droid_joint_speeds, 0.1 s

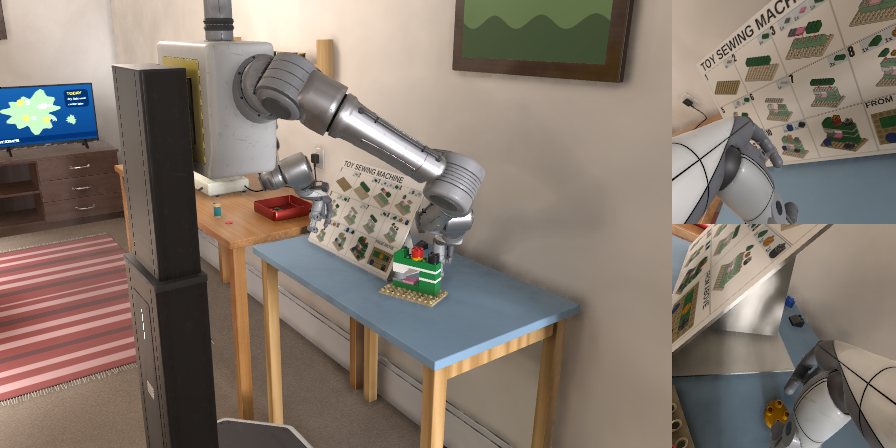R joints 48 41 -82 85 57 -25 15, 627 -116 16, -7 6 -100, 63 77 0, 22, tips 15 24 123, 17 77 123, 7 47 80, -11 43 71. L joints 51 44 -107 134 12 -106 142, 412 159 113, 0 0 -100, -87 -50 0, 29, tips 15 -19 122, 17 -81 123, 7 -47 80, -11 -44 71. Torso joints 816. Base. Camera -512 -1299 687, 53 79 -31, 83 -56 -1

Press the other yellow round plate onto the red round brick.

[-0.01, -0.05, -0.03, -0.10, 0.06, 0.05, -0.07, 0.85, 0.001, 0.011, 0.001, 0.002, -0.014, 0.000, 0.000, 0.000, 0.000, 0.000, 0.000, 0.000, 0.00, 0.00, 0.00, 0.00, 0.00, 0.00, 0.00, 0.73, 0.000, 0.000, 0.000, 0.000, 0.000, 0.000, 0.000, 0.000, 0.000, 0.000, 0.000, 0.000, 0.000, 0.000, 0.000, 0.00]
